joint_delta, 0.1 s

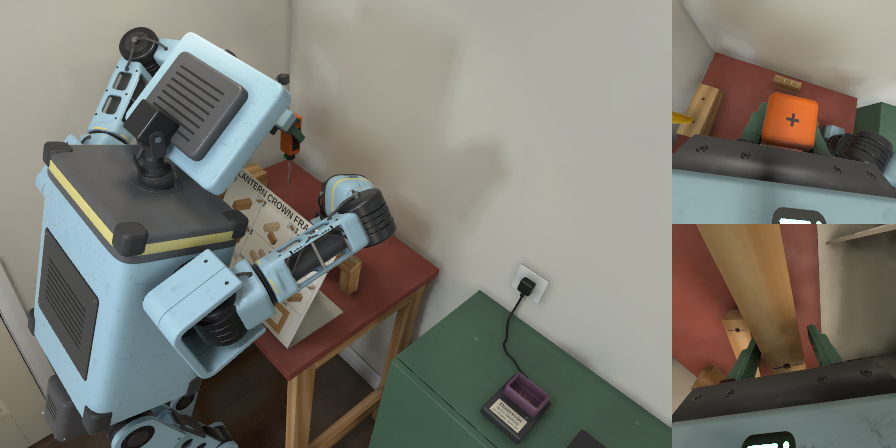R joints 126 10 -127 85 -63 52 151, 514 -31 80, 0 14 -99, -100 1 1, 64. L joints 150 33 -108 112 -96 76 -97, 528 136 365, 63 4 -77, 7 -100 0, 42. Torso joints 461. Base. Camera -239 -782 1072, 55 52 -65, 73 -67 8

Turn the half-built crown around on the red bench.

R496498497501496495503500 L501500501500501500500490
